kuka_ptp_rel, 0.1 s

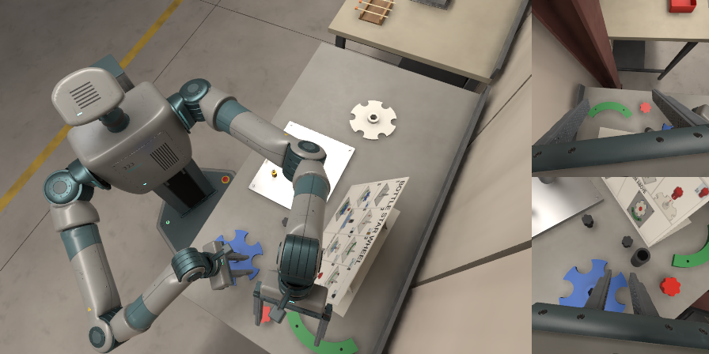R joints 70 21 -61 117 -107 92 17, 546 38 120, 15 41 -90, 94 -35 0, 36. L joints 96 16 -55 65 -97 96 -6, 776 39 361, 28 -40 -87, -82 -57 0, 128. Torso joints 640. Base. Camera 798 85 1204, -38 16 -91, 60 79 -12

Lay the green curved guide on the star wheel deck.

R: PTP_REL {A1 0.03, A2 -0.10, A3 -0.04, A4 -0.06, A5 -0.03, A6 0.04, A7 0.04}
L: PTP_REL {A1 -0.03, A2 0.09, A3 0.04, A4 0.06, A5 0.03, A6 0.00, A7 -0.03}
SET_base({forward 2.6, left -4.0, turn_left -0.92})
